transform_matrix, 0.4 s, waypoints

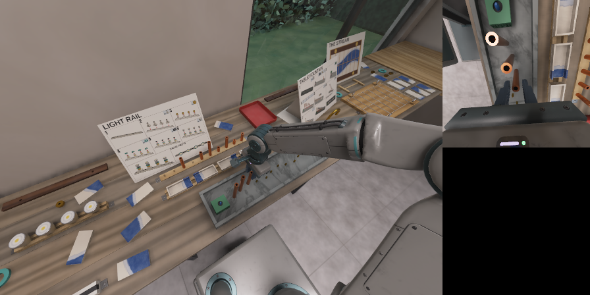R 212 406 128, 0 -1 -100, 0 100 -1, 26. Base. Head 60 54. Camera -40 214 717, 29 51 -81, 87 -50 0
matrix: -1.000 0.003 -0.001 0.212 0.003 1.000 -0.009 0.406 0.001 -0.009 -1.000 0.128; gripper: 0.026
base: 0.000 0.000 0.000
head: 1.051 0.949

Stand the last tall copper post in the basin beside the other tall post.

matrix: -1.000 0.003 -0.002 0.202 0.003 1.000 -0.010 0.438 0.001 -0.010 -1.000 0.164
